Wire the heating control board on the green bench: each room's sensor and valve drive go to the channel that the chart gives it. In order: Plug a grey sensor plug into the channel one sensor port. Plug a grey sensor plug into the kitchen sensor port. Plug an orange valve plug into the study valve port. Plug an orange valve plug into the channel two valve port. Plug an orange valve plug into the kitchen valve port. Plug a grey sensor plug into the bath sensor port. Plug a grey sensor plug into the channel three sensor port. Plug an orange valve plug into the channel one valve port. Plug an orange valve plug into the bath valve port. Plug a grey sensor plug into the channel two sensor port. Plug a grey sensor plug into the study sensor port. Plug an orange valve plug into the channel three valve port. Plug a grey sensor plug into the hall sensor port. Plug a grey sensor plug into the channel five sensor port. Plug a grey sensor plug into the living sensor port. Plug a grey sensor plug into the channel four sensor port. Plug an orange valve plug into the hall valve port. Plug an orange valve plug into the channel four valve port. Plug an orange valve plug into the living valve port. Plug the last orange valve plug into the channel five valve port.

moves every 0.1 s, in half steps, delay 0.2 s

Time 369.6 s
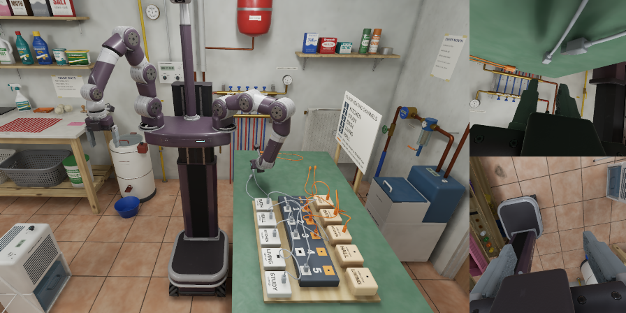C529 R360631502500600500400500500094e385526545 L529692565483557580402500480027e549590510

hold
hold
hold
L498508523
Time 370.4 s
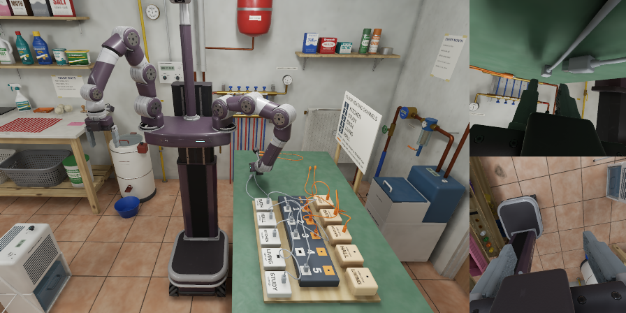C529 R360631502500600500400500500094e385526545 L528698571484557580402500480027e552598513

L498520515
L498516508
L499514506500500500493
hold
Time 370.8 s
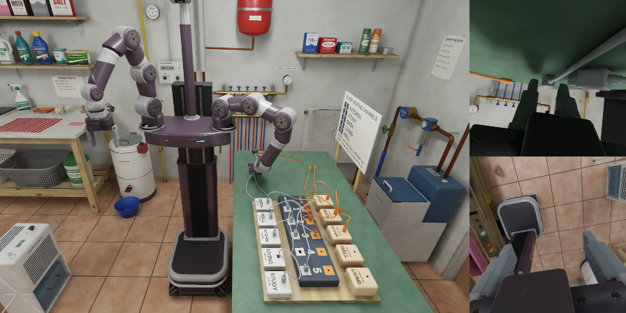C529 R360631502500600500400500500094e385526545 L528703576485557580402500481027e555603518

hold
hold
L498498501499500498480
hold
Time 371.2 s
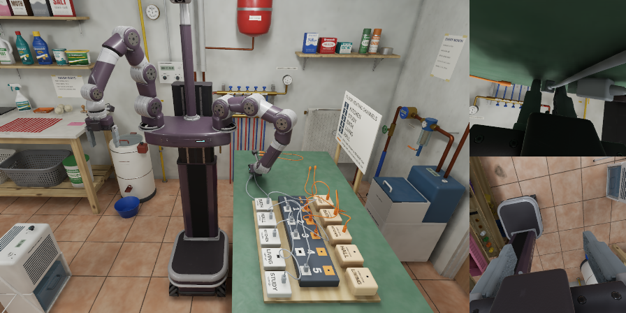C529 R360631502500600500400500500094e385526545 L528704577484557580402500481020e555605519

L498500501500500500500
hold
L498492501
L498462497501500494500
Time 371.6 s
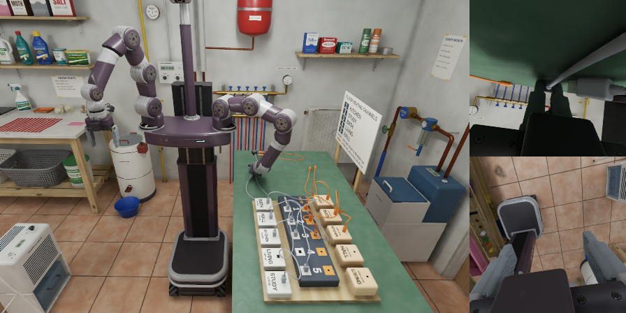C529 R360631502500600500400500500094e385526545 L528704577485558580402500481012e555605519

L500428493501500490500
L503400489495502482500
L502386485487504475500
L501386464476506473500
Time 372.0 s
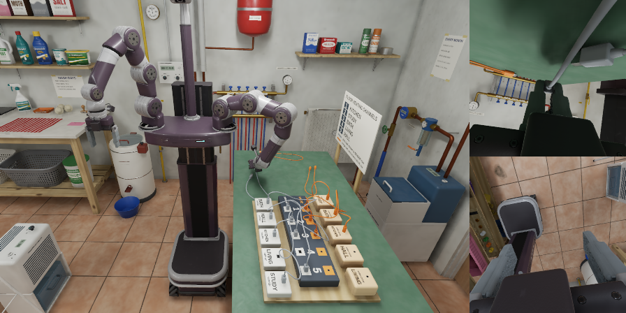C529 R360631502500600500400500500094e385526545 L528697576487558580402504481012e554598518

L502396440467508474500
Re500498500 L499428408459510481500e390358505
Re500496500 L498462381451510490500e386388515
L497488365448512500500e414422514
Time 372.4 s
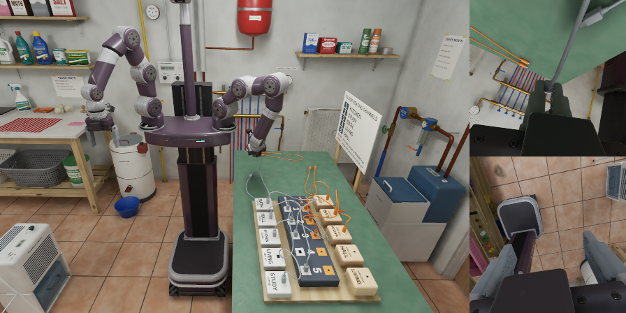C529 R360631502500600500400500500094e385526545 L529672565505575566404521484012e541565516

Re500502500 L498498357448512504500e440446507
L498502357450512508500
L498504357453510508500
L496502358455510507500
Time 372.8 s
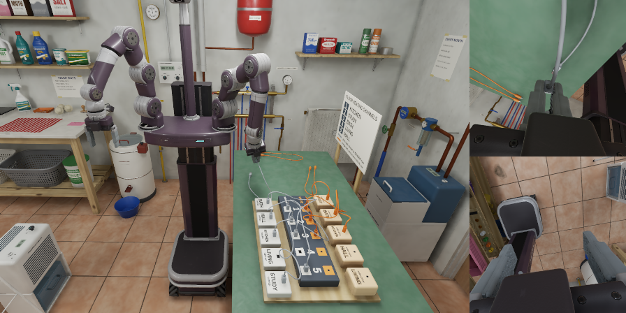C529 R360631502500600500400500500094e385526545 L527669541511591540403518485012e521547518

L495500357458510505500
L498496357460510504500
L500496358463508505500
L503496359462508503500
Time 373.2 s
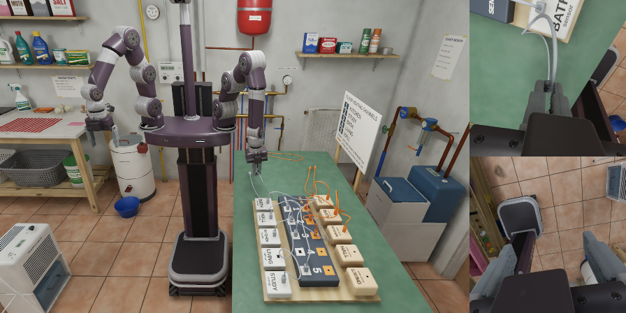C529 R360631502500600500400500500094e385526545 L526670508508599507401509489012e516544514

L505494358463506502500
L506492359463506502500
L506490359464506499500
L508490358464506499500
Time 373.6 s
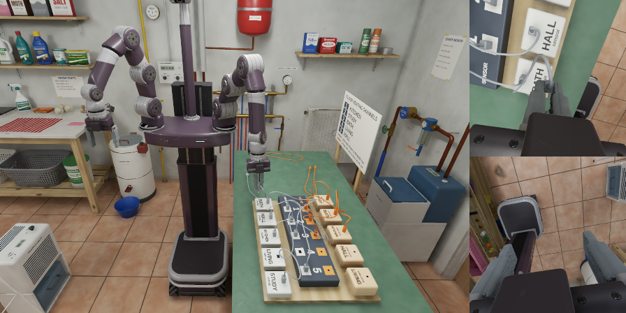C529 R360631502500600500400500500094e385526545 L526670482506599484400505491012e514547509

L511490360466506498500
L517490362466506498500
L525488364465504496500e509546466
Re499500498 L537494368466504498500
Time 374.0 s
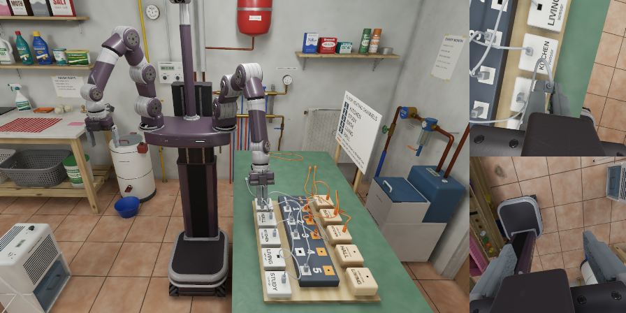C529 R360631502500600500400500500094e385526545 L528670449505591459400503495012e513554503

L545504377470504498500
L543534402480504498500
L535562428489502502500
L522574456500502504500
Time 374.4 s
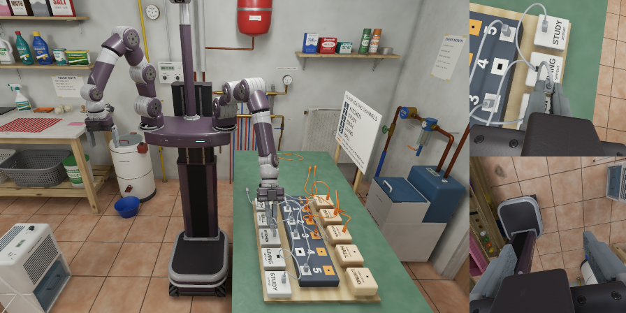C529 R360631502500600500400500500094e385526545 L535671422504581441400503498012e516566495

L512566478507500503500
L506536491
hold
L501498502500500500500
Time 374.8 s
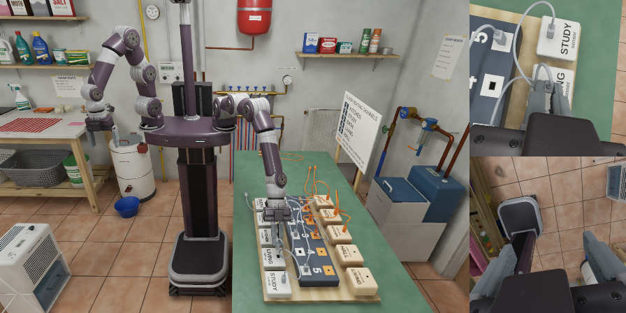C529 R360631502500600500400500500094e385526545 L539686414501582442400500499012e520583488

L499498503
hold
hold
hold
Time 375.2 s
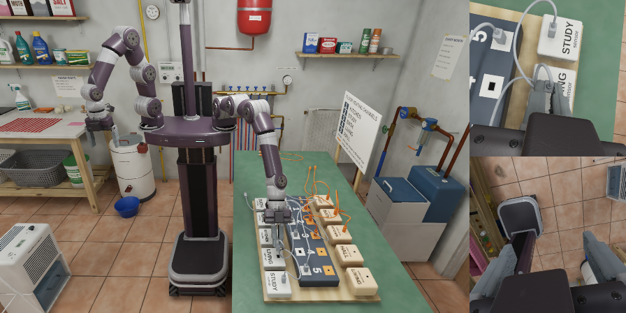C529 R360631502500600500400500500094e385526545 L539686414501582442400500498012e520584487

L498508501497500499500
L499516503493500500500
L499518503493500500500
L500514500494500499500
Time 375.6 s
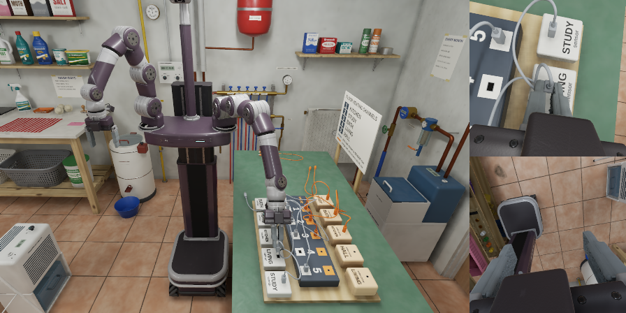C529 R360631502500600500400500500094e385526545 L539688414501581442400500499012e520585487

L498510501
L499504503498500501500
L507498503
L513498501
